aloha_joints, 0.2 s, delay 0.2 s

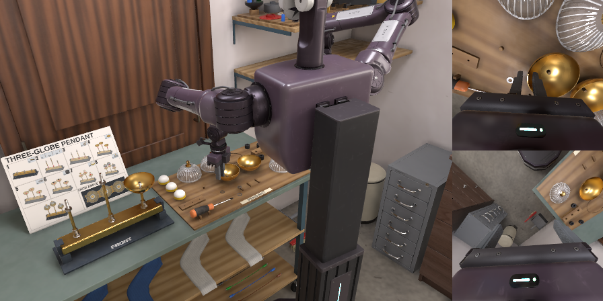R joints -23 129 23 109 -76 32 156, 424 -370 365, -7 -3 -100, 48 88 -6, 110. L joints 85 18 -122 81 -56 0 7, 485 96 56, 0 0 -100, 53 -85 0, 20. Torso joints 856. Base. Camera -745 630 933, 79 -37 -49, -44 -90 -4
[1.487, 0.312, -2.137, 1.414, -0.969, 0.006, 0.116, 0.18, -0.409, 2.248, 0.396, 1.906, -1.325, 0.553, 2.730, 1.00, 0.856, 0.000, 0.000, 0.000]

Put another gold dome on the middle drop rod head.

[1.488, 0.310, -2.136, 1.412, -0.971, 0.007, 0.118, 0.00, -0.409, 2.249, 0.396, 1.906, -1.325, 0.553, 2.729, 1.00, 0.856, 0.000, 0.000, 0.000]
